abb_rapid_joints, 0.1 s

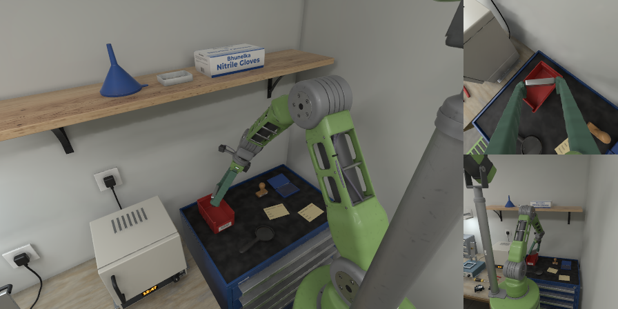R joints 5 29 108 42 33 -86, 697 59 148, 31 34 -89, 74 -68 0, 87. Torso joints 117. Camera -43 421 902, 72 -42 -55, -53 -85 -3
MoveAbsJ [5.3,29.4,107.6,42.0,32.9,-86.4], vmax, fine, tool0;
g_MoveTo 86.5;
Set_torso [117.4];

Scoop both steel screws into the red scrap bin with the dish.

MoveAbsJ [5.3,29.5,107.6,42.3,33.1,-87.1], vmax, fine, tool0;
g_MoveTo 70.3;
